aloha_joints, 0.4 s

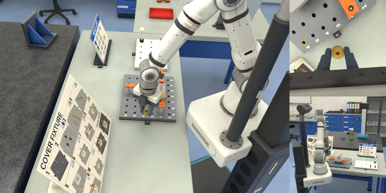R joints -70 22 127 0 31 -53, 198 386 947, 0 0 -100, -84 -54 0, 29. Torso joints 543. Base. Camera -497 772 1816, 63 -34 -70, -44 -90 4
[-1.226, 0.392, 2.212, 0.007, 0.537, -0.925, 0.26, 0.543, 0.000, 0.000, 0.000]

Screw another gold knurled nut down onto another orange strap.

[-1.005, 0.380, 2.120, -0.002, 0.639, -1.990, 0.17, 0.543, 0.000, 0.000, 0.000]
